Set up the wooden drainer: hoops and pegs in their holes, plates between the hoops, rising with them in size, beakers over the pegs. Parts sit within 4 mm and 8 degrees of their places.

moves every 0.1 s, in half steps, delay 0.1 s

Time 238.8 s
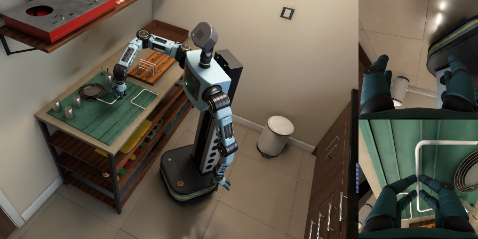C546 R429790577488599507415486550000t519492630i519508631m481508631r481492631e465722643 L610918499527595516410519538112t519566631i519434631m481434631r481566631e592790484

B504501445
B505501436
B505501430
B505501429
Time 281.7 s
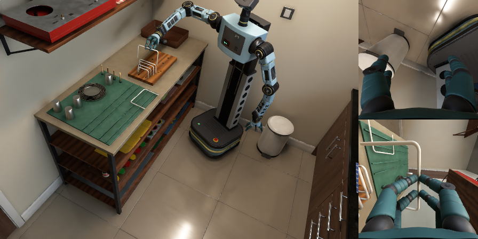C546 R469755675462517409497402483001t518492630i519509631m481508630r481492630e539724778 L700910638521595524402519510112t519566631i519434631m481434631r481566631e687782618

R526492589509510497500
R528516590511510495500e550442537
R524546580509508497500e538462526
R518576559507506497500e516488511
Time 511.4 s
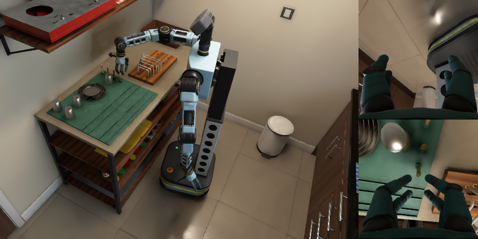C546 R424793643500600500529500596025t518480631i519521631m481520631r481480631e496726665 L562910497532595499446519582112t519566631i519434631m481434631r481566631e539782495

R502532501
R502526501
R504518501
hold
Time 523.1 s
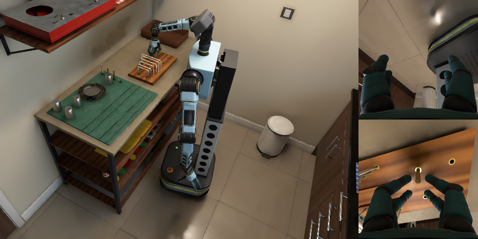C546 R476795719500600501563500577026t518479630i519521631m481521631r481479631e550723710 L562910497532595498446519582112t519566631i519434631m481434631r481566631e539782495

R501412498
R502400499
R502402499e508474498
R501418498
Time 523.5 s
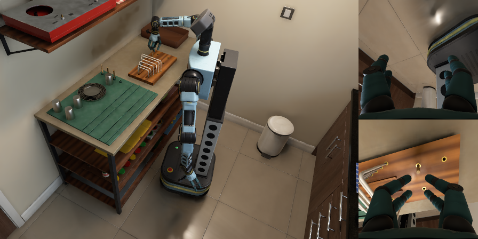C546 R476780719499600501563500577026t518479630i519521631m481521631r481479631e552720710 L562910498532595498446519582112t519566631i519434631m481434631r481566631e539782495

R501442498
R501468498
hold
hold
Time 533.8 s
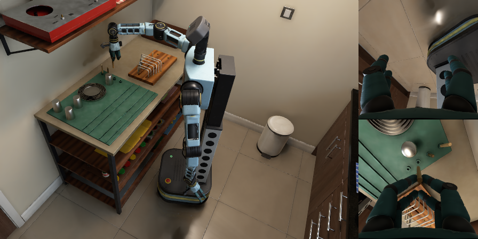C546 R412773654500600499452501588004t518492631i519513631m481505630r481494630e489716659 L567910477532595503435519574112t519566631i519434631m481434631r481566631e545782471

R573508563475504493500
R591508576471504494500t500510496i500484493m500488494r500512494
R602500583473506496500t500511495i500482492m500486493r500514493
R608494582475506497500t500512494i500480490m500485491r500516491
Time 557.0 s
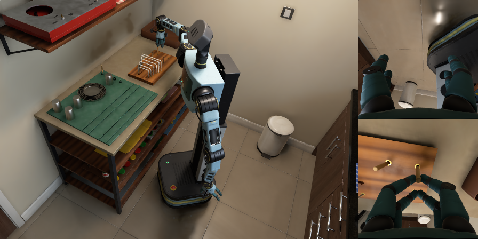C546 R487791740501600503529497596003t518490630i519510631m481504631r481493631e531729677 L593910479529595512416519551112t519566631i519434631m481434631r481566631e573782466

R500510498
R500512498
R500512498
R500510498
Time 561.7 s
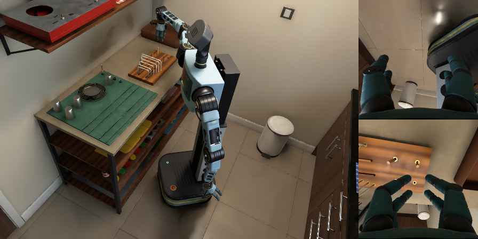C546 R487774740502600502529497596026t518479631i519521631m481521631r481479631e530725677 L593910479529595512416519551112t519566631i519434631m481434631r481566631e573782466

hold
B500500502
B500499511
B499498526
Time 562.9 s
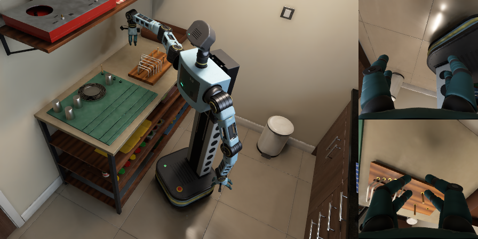C546 R425774707502600503493497600026t518479631i519521631m481521631r481479631e488725664 L618910501523595522403519517112t519566631i519434631m481434631r481566631e604782482

B499497530
B499499514
hold
hold
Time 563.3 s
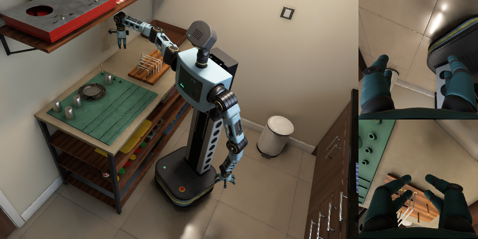C546 R417774700502600503487497599026t518479631i519521631m481521631r481479631e482725660 L621910505522595523403519512112t519566631i519434631m481434631r481566631e608782485

hold
hold
R478504471t500501500i500499500m500499500r500501500
R457510445t500503500i500494499m500495499r500505499
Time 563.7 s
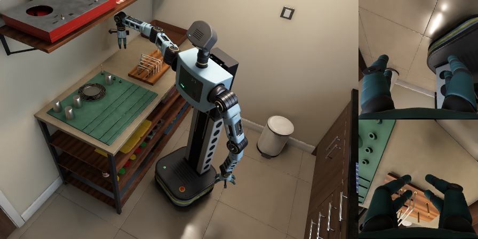C546 R416774700501600503487497599026t518479631i519521631m481521631r481479631e482725660 L621910505522595523403519512112t519566631i519434631m481434631r481566631e608782485

R434514415499502502500t500499500i500499500m500499500r500501500
R423518400t500499500
R415518390496504502500t500499500
R413520389i500501500
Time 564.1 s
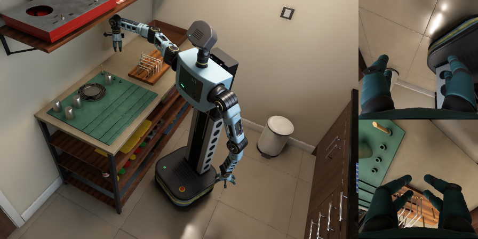C546 R404777685501600502488498599024t518479631i519520631m481519631r481481631e475724657 L621910505522595523403519512112t519566631i519434631m481434631r481566631e608782485

R413520389m500501500
R419524395496502502500
R438534417
R459546443r500499500
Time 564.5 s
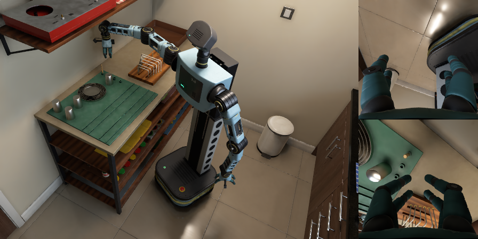C546 R391781670501600501489499599025t518479631i519520631m481520631r481481631e464722649 L621910505522595523403519512112t519566631i519434631m481434631r481566631e608782485

R480548469
R492542487
R499528497
hold
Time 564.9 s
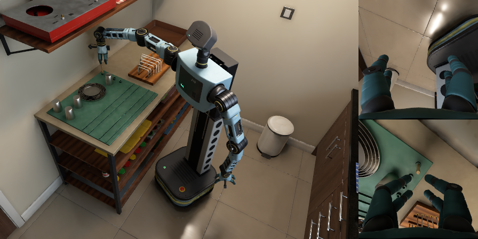C546 R387789664501600500490500599025t518479631i519520631m481520631r481480631e461723646 L621910505522595523403519512112t519566631i519434631m481434631r481566631e608782485

hold
hold
hold
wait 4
R503512499
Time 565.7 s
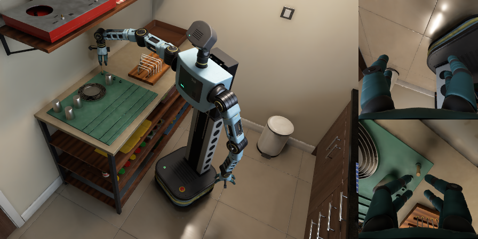C546 R387790664500600500490500599025t518479631i519520631m481520631r481480631e461723646 L621910505522595523403519512112t519566631i519434631m481434631r481566631e608782485

R504528501500502500500
R504536501
R504536501
R503530499
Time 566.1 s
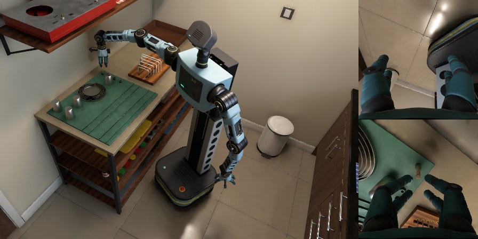C546 R388795665500600500491500600025t518479631i519520631m481520631r481480631e460724645 L621910505522595523403519512112t519566631i519434631m481434631r481566631e608782485

R503524499
R501514498
hold
hold
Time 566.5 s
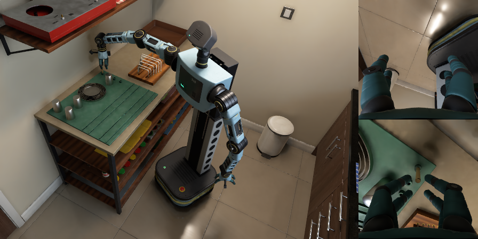C546 R388799665500600500491500600025t518479631i519520631m481520631r481480631e459725644 L621910505522595523403519512112t519566631i519434631m481434631r481566631e608782485

hold
Rt500504500i500495500m500495500r500505500
hold
Rt500504500i500495500m500495500
Rt500504500i500495500m500495500r500505500
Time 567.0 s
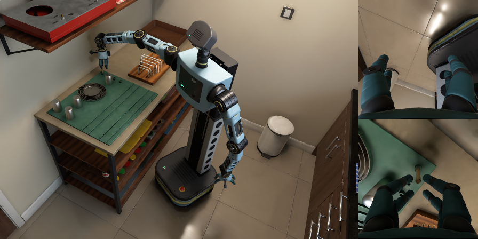C546 R388799665500600500491500600015t518484631i519515631m481515631r481484631e459725644 L621910505522595523403519512112t519566631i519434631m481434631r481566631e608782485

Rt500504500i500495500m500495500
Rt500504500i500495500m500495500r500504500
Rt500504500i500495500m500495500r500505500
Rt500505500i500494500m500495500
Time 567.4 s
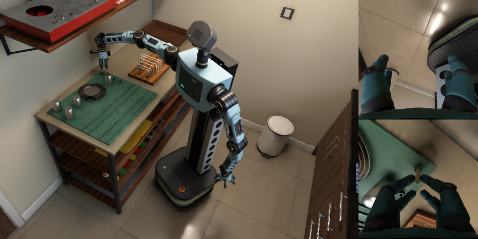C546 R388799665500600500491500600007t518488631i519511632m481509631r481490631e459725644 L621910505522595523403519512112t519566631i519434631m481434631r481566631e608782485

Rt500499500i500500499m500495500r500505500
Ri500500499m500495500r500505500
Rm500497500r500505500
Rt500507498i500490497m500494497r500506497
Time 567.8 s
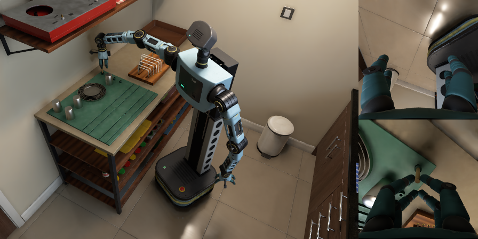C546 R388799665500600500491500600009t518486631i519511631m481506632r481493632e459725644 L621910505522595523403519512112t519566631i519434631m481434631r481566631e608782485

Rt500512496i500483493m500487493r500512493
Rt500515494i500478490m500481489r500517490
hold
Rm500483490
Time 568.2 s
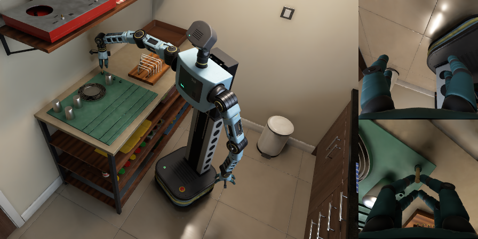C546 R388799665500600500491500600004t518489631i519509631m481505630r481494630e459725644 L621910505522595523403519512112t519566631i519434631m481434631r481566631e608782485

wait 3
R503494499
R503490499
R501480498
R501468498
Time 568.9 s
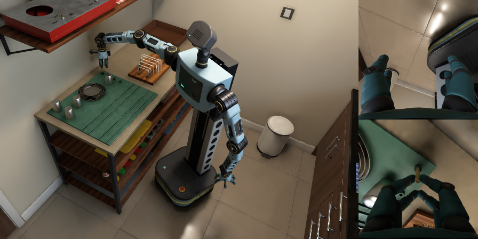C546 R388798665500600500491500600004t518489631i519509631m481505630r481494630e459725644 L621910505522595523403519512112t519566631i519434631m481434631r481566631e608782485

R504452498
R502434497
R504412498
R503398499
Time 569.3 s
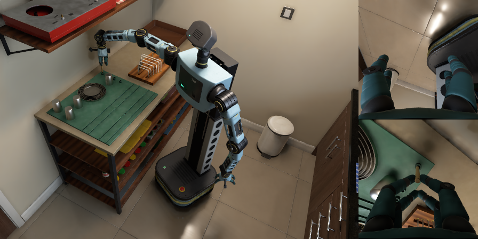C546 R388788664500600500490500600004t518489631i519509631m481505630r481494630e461723647 L621910505522595523403519512112t519566631i519434631m481434631r481566631e608782485

R503400499
R503416499
R503446499
R503472499
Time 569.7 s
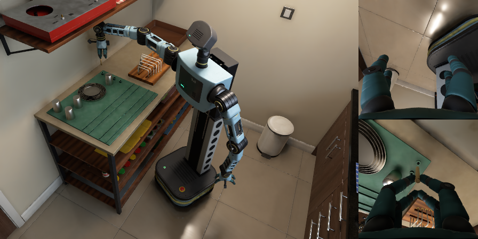C546 R388775665500600500491500600004t518489631i519509631m481505630r481494630e462721647 L621910505522595523403519512112t519566631i519434631m481434631r481566631e608782485

hold
hold
hold
hold
B495500498
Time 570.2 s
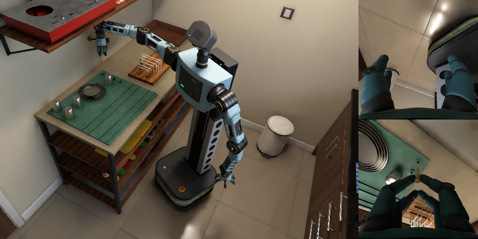C546 R388773665500600500491500600004t518489631i519509631m481505630r481494630e462721647 L621910505522595523403519512112t519566631i519434631m481434631r481566631e608782485

B488499494
B479498490
B470497486
B461496483
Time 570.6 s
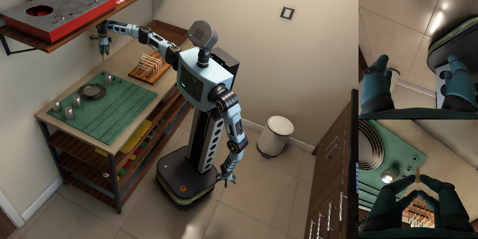C546 R394773672501600500493500600004t518489631i519509631m481505630r481494630e471721656 L624910508522595523403520514112t519566631i519434631m481434631r481566631e612782490

B454496479
B449496476
B443495474
B438495472
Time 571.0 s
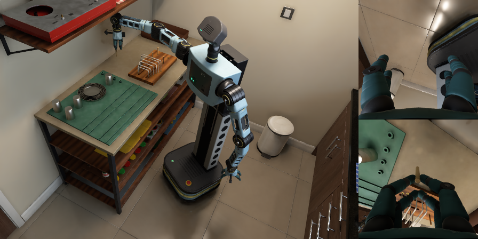C546 R418773697500600500499500600004t518489631i519509631m481505630r481494630e495721676 L636910518524595521404519520112t519566631i519434631m481434631r481566631e623782501

B435495470
B433495469
B432494469
B432494468
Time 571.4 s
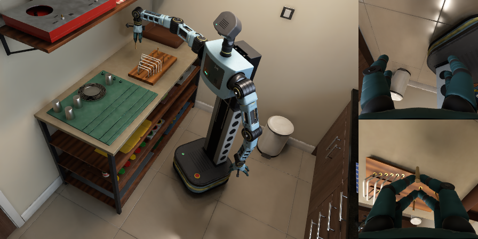C546 R458773732500600500510500600004t518489631i519509631m481505630r481494630e528721701 L657910531526595519407519530112t519566631i519434631m481434631r481566631e640782514

B433495469
B435495470
Rt500512495i500479489 B438495472
B443495473
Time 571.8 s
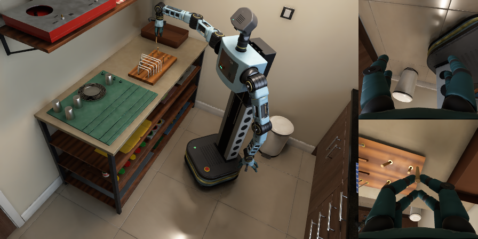C546 R497772760500600500519500598004t518489631i519509631m481505630r481494630e563721722 L675910541527595516410519539112t519566631i519434631m481434631r481566631e657782526

B449496476
B455496479
B462497483
B471497487
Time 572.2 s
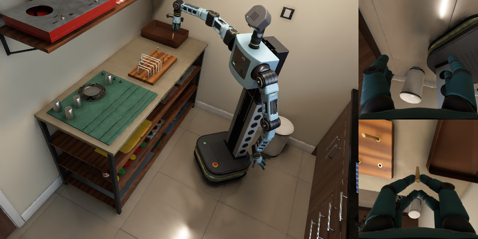C546 R525772777500600500525500597004t518489631i519509631m481505630r481494630e589721735 L689910547528595514412519544112t519566631i519434631m481434631r481566631e670782533

B479498490
B488499494
hold
hold
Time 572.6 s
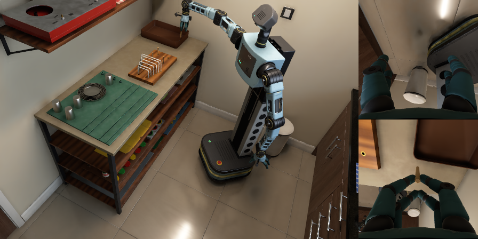C546 R534772782500600500527500596004t518489631i519509631m481505630r481494630e597721738 L693910548528595514413519546112t519566631i519434631m481434631r481566631e674782535

hold
hold
hold
hold
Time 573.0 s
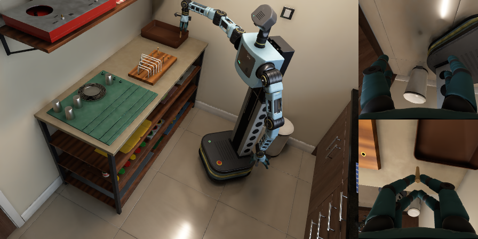C546 R533773781500600500527500596004t518489631i519509631m481505630r481494630e596721738 L693910548529595514413519546112t519566631i519434631m481434631r481566631e674782534

hold
hold
R492502482500488500500
R484506464500476500500
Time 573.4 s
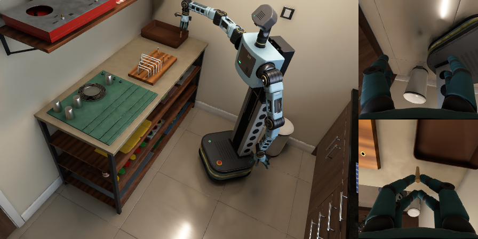C546 R533773781500600500526500597004t518489631i519509631m481505630r481494630e596721738 L693910548529595514413519546112t519566631i519434631m481434631r481566631e674782535

R474508445500462500500
R469510436502456502500
R464512430500452502500
R465512429500450502500
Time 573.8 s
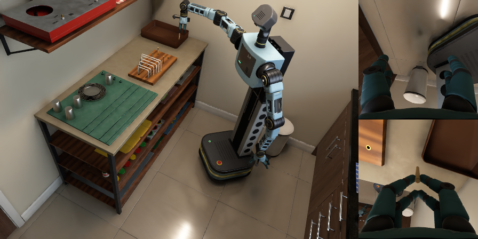C546 R528774773500600501506499600004t518489631i519509631m481505630r481494630e597721738 L693910548529595514413519546112t519566631i519434631m481434631r481566631e674782535

R465512429500450500500
R465512429500450502500
R463512428500450502500
R465512429500450502500
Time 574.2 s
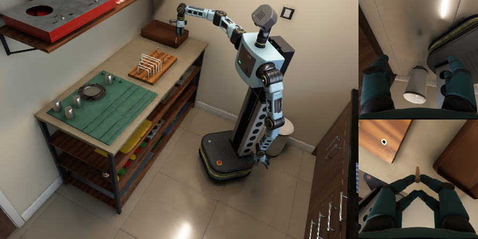C546 R522777761499600501478499597004t518489631i519509631m481505630r481494630e595721738 L693910548529595514413519546112t519566631i519434631m481434631r481566631e674782535

R465512429500450500500
R465512429500450502500
R465512429500450502500
R465514429500450502500
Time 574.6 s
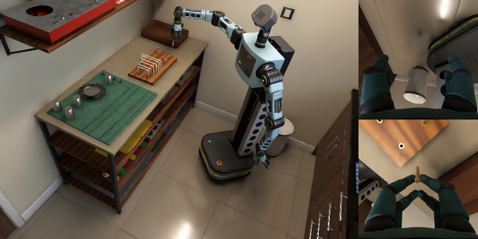C546 R515779748499600500448499585004t518489631i519509631m481505630r481494630e591722736 L693910548529595514413519546112t519566631i519434631m481434631r481566631e674782535

R465514429500450502500
R466516431500452502500
R474530445500462500500
R484544464500474500500
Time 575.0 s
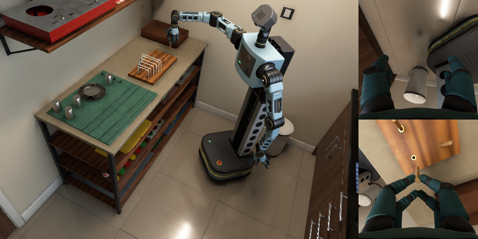C546 R509782738498600500428498570004t518489631i519509631m481505630r481494630e586722733 L693910548529595514413519546112t519566631i519434631m481434631r481566631e674782535

R492548480
R498544491
R500528498
hold
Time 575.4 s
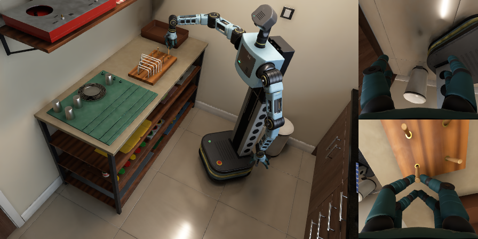C546 R507790735498600500423499564004t518489631i519509631m481505630r481494630e584724732 L693910548529595514413519546112t519566631i519434631m481434631r481566631e674782535

Ri500478488
hold
hold
R502498498
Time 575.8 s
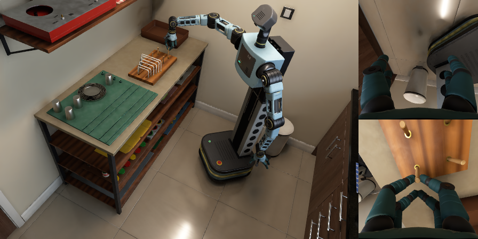C546 R507791735498600500423499564004t518489631i519509631m481505630r481494630e584724732 L693910548529595514413519546112t519566631i519434631m481434631r481566631e674782535

hold
R504498499
hold
hold
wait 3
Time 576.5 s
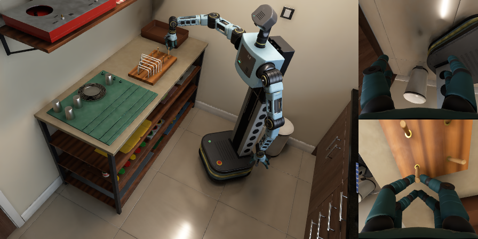C546 R508791735498600500423499564004t518489631i519509631m481505630r481494630e584724732 L693910548529595514413519546112t519566631i519434631m481434631r481566631e674782535

hold
R502500498
R502504498
R504510499
R504512501
R504514501
R504512499
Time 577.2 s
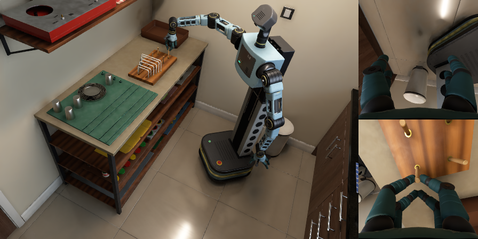C546 R508793735498600500423499564004t518489631i519509631m481505630r481494630e584724732 L693910548529595514413519546112t519566631i519434631m481434631r481566631e674782535

R502508498
R502504498
R502504498
R502504498
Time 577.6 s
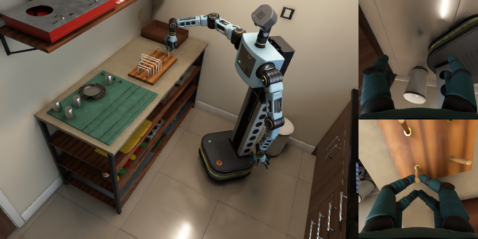C546 R508794735498600500423499564004t518489631i519509631m481505630r481494630e584725732 L693910548529595514413519546112t519566631i519434631m481434631r481566631e674782535

R502504498
R502504498
R500508498
R500510498502500498500
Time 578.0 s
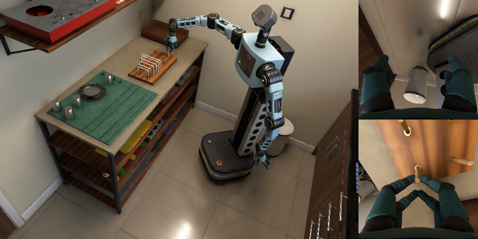C546 R508796735498600500423499564004t518489631i519509631m481505630r481494630e584725731 L693910548529595514413519546112t519566631i519434631m481434631r481566631e674782535

R500512498
R502512498
R502512500
R502510500
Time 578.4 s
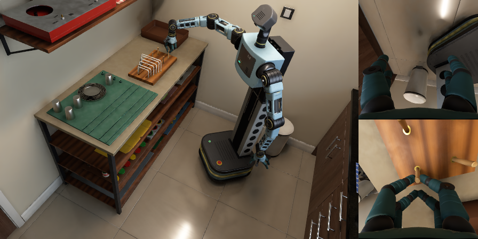C546 R508798735499600501423499564004t518489631i519509631m481505630r481494630e583726731 L693910548529595514413519546112t519566631i519434631m481434631r481566631e674782535

R502508500
R502506498
R502504498
R502502498
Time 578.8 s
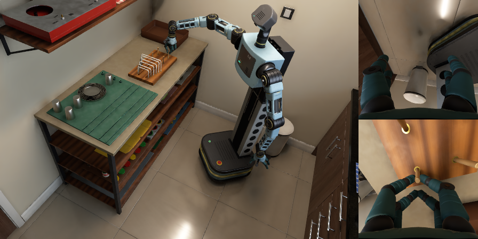C546 R508799735499600501423499564004t518489631i519509631m481505630r481494630e583726731 L693910548529595514413519546112t519566631i519434631m481434631r481566631e674782535

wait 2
Rt500506498i500489495m500491496r500509496
Rt500501500i500501500m500501500r500501500
Rt500498500i500502500m500502500r500498500
Rt500496500i500504500m500504500r500496500
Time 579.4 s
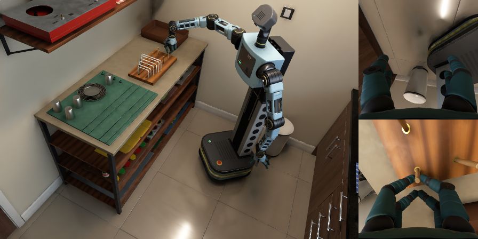C546 R508799735499600501423499564006t518488631i519511632m481506631r481493631e583726731 L693910548528595514413519546112t519566631i519434631m481434631r481566631e674782535

Rt500489500i500510500m500512500r500488500
Ri500510500m500513500r500488500
Rt500495500
Rr500495500
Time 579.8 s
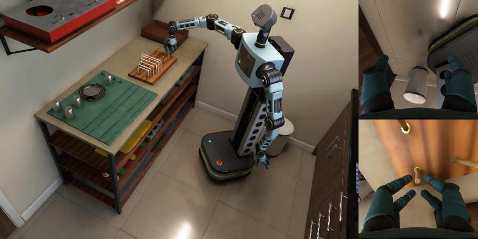C546 R508800735499600501423499564025t518478631i519519632m481517631r481483631e583726731 L693910548529595514413519546112t519566631i519434631m481434631r481566631e674782535

Rt500501500
hold
Rm500501500
hold
